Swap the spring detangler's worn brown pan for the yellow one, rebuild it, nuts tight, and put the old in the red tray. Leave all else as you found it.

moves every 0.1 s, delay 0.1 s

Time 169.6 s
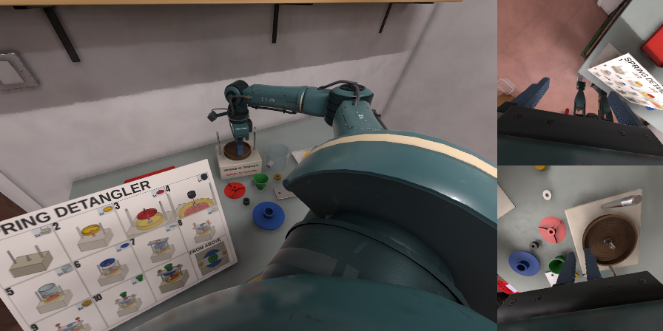C541 R487612389500600500477500597018e551549349 L376547250500600499563500578110e389504177 E449541

hold
R500501500
hold
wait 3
R501507500
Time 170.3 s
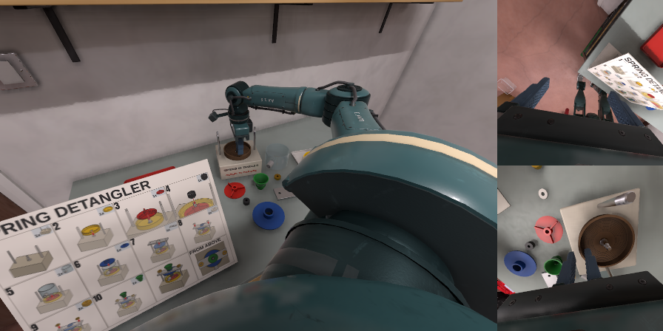C541 R487613390500600500476500597018e550549349 L376547250500600499563500578110e389504177 E449541

R501515500
R500516500
R500513500
R500511500
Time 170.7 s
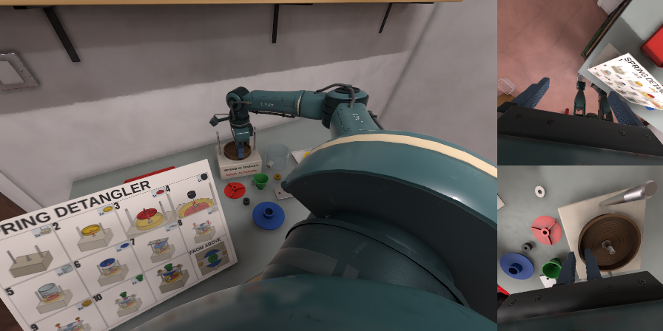C541 R488618390500600500476500597018e549551349 L376547250500600499563500578110e389504177 E449541

R500508500
hold
hold
R500500500500500500482
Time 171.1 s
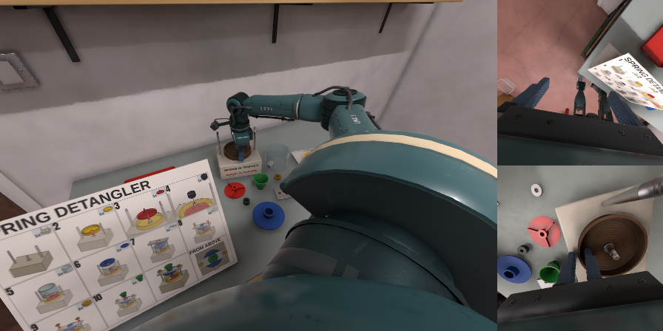C541 R488621390500600500476500597018e549551349 L376547250500600499563500578110e389504177 E449541

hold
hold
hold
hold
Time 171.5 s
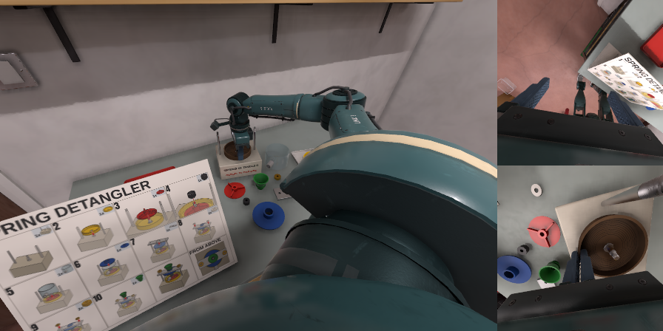C541 R488621390500600500476500597004e549552349 L376547250500600499563500578110e389504177 E449541

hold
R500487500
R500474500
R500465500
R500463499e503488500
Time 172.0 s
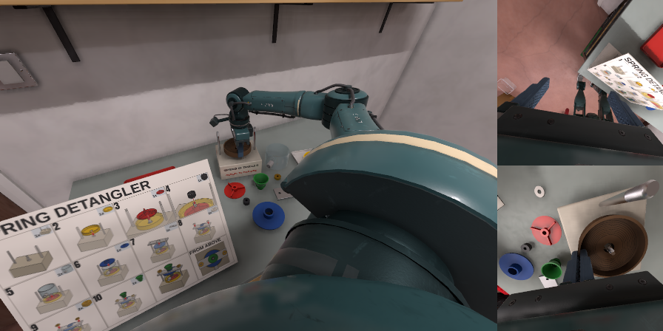C541 R488616390500600500476500597004e550550349 L376547250500600499563500578110e389504177 E449541

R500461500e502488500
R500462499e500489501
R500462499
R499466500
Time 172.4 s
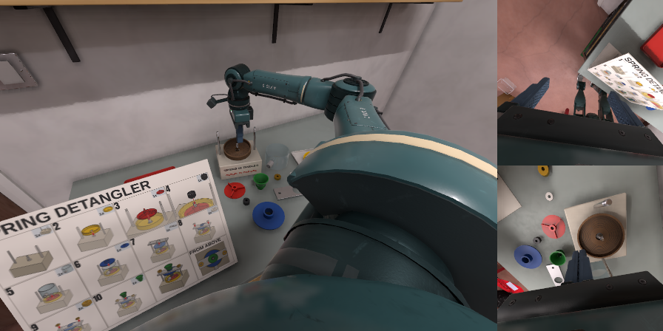C541 R488599390500600500476500597000e550545349 L376547250500600499563500578110e389504177 E449541

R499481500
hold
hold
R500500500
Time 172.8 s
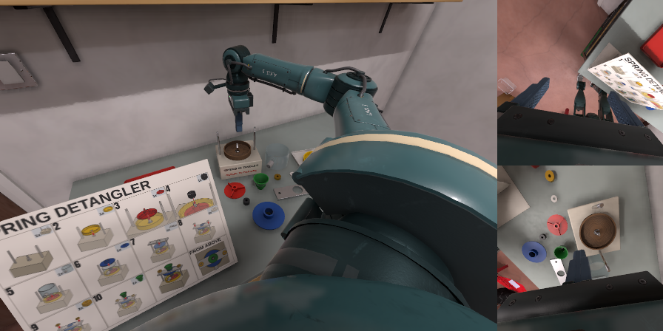C541 R487590390500600500476500597000e550543349 L376547250500600499563500578110e389504177 E449541

hold
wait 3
R500514500500500500518
R500528500
R501538501
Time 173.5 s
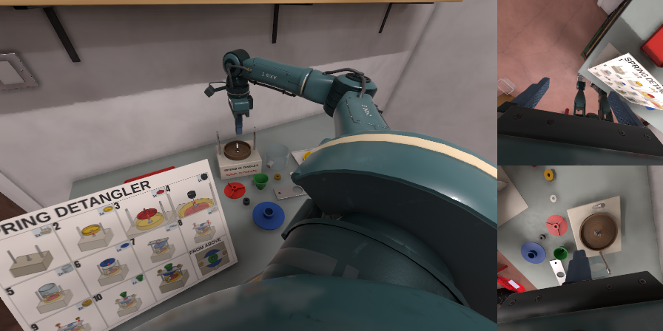C541 R487594390500600500476500597003e550544349 L376547250500600499563500578110e389504177 E449541

R500542501
R500538500
R500530500
R500516500
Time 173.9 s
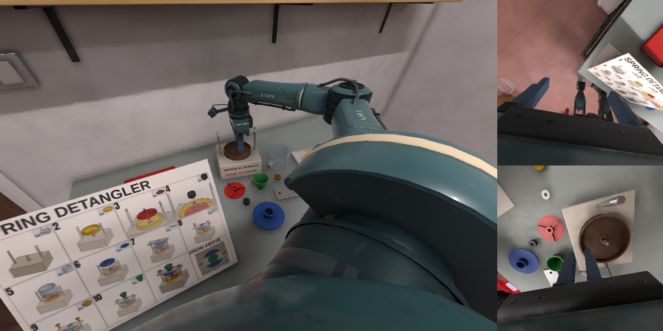C541 R488611390500600500476500597018e550548349 L376547250500600499563500578110e389504177 E449541

R500505500
R500500500
hold
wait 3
R501507500
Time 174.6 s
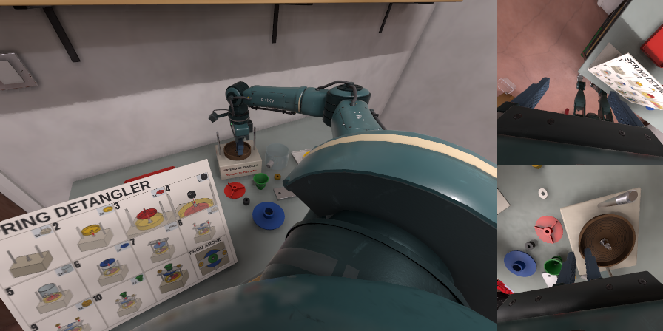C541 R488613390500600500476500597018e550549349 L376547250500600499563500578110e389504177 E449541

R501514501500501500500
R500516501
R500514500
R500510500
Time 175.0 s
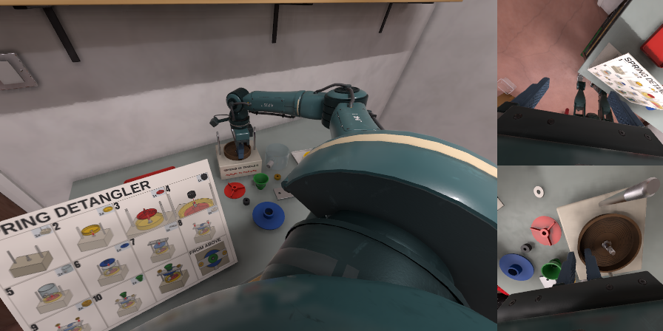C541 R488619390500600500477500597018e549550349 L376547250500600499563500578110e389504177 E449541

R500507500
R499504500
hold
hold
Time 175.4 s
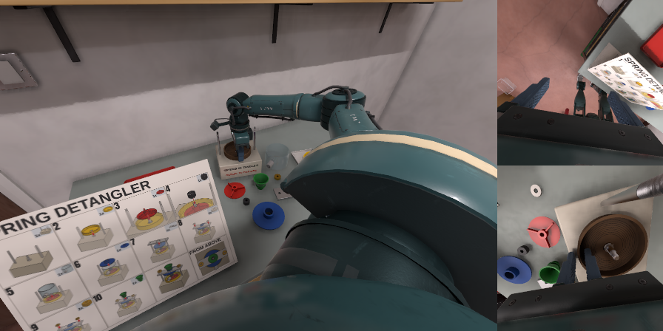C541 R488622390500600500477500597018e549551349 L376547250500600499563500578110e389504177 E449541

R500500500500500500482
hold
hold
hold
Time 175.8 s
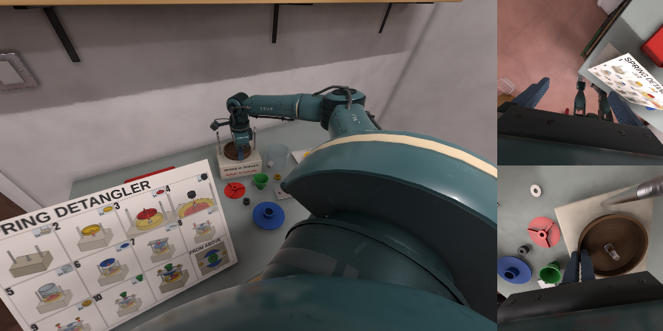C541 R488622390500600500477500597004e548551349 L376547250500600499563500578110e389504177 E449541

hold
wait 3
R501487500
R501474500
R500465500
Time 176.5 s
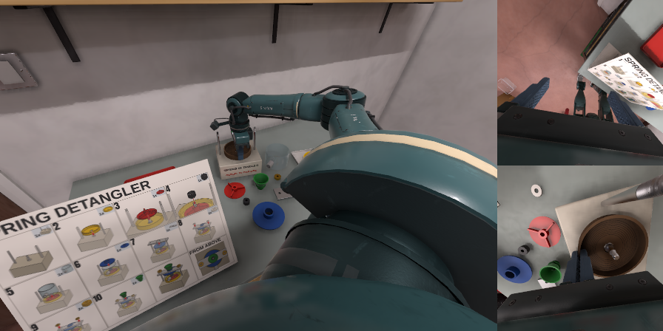C541 R488620390500600500477500597004e549551349 L376547249500600499563500578110e389504177 E449541

R500462499
R500461499
R500462500
R499462500
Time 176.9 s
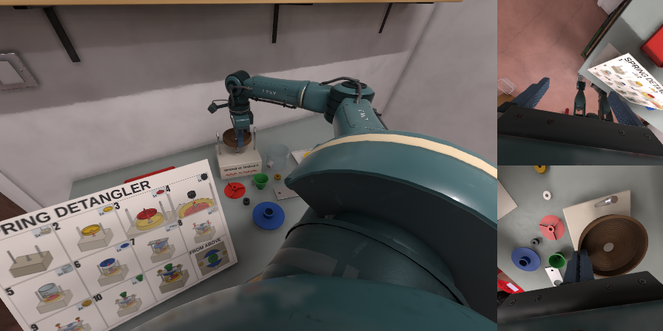C541 R488603390500600500477500597004e550547349 L376547250500600499563500578110e389504177 E449541

R497463499e496489502
R484470497e486489504 Le501498500
R469480494
R456492493
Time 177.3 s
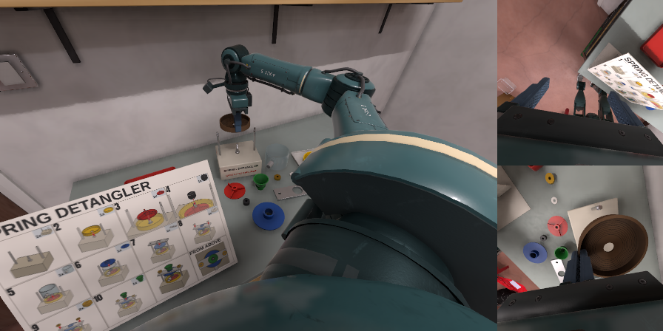C541 R485588390500600500477500597004e547543350 L376547250500600499563500578110e389504177 E449541

R448500492
R446504491
R447506490
R451516491
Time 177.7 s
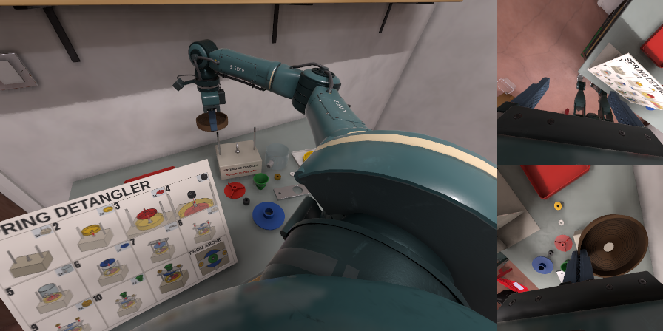C541 R464587386500600500477500597004e529542352 L376547250500600499563500578110e390504177 E449541

R459528493
R475541497
R490550499
R498555501
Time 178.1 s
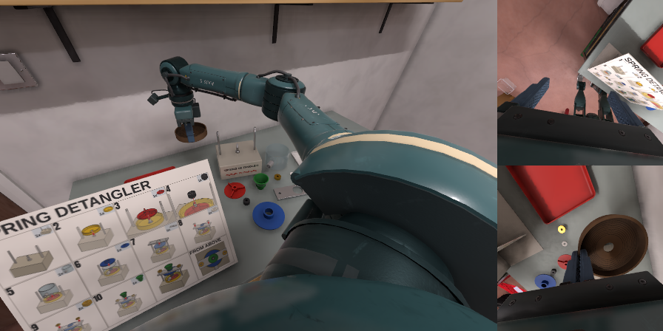C541 R446598383500600500477500597004e514546351 L376547250500600499563500578110e390504177 E449541

R500556501
R500556500
R500553500
R500547501
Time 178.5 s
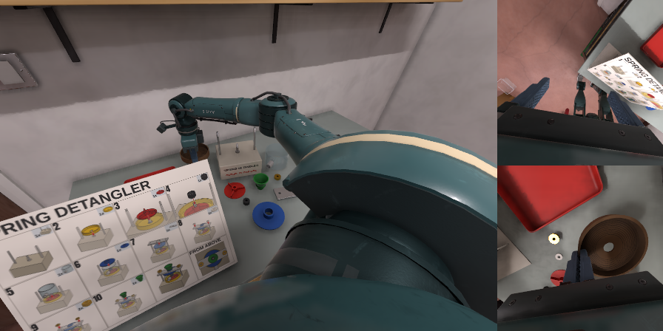C541 R446623383500600500477500597004e512556350 L376547250500600499563500578110e390504177 E449541

R501538501
R500525500
R500513499
R500504500
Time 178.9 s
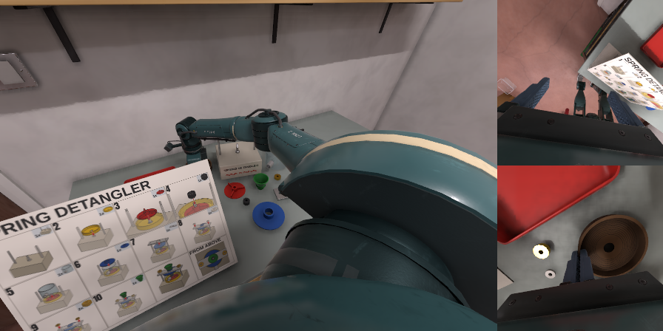C541 R446640383500600500477500597004e508564347 L376547250500600499563500578110e390504177 E449541

hold
hold
R500500500
hold
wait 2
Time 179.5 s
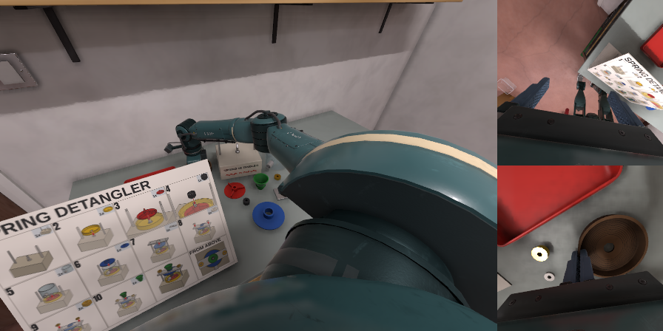C541 R446640383500600500477500597004e508564347 L376547250500600499563500578110e390504177 E449541

R500500500500500500515
hold
hold
hold
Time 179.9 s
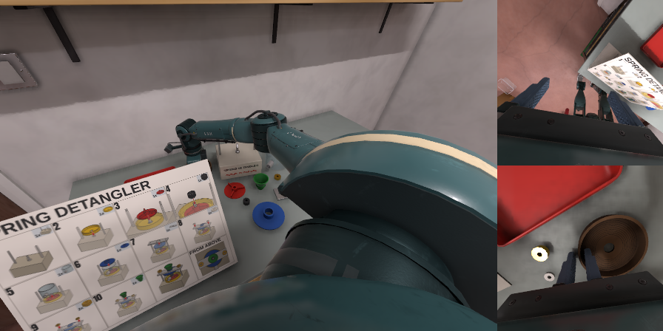C541 R446640383500600500477500597019e508564347 L376547250500600499563500578110e390504177 E449541

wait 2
R500487500
R501473500
R501459500
R503451500
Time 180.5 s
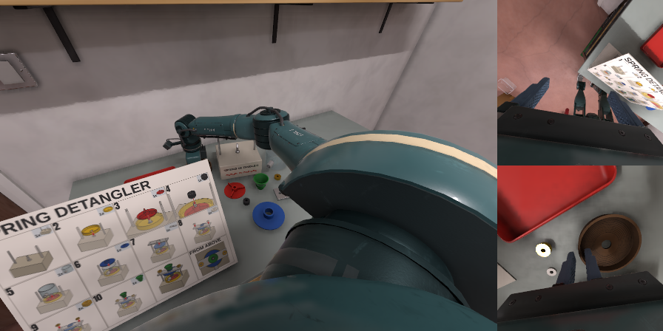C541 R446635383500600500477500597019e510562348 L376547250500600499563500578110e390504177 E449541

R514452501500501499500
R528461502499502499500
R541478503499504500500
R550492505500505500500
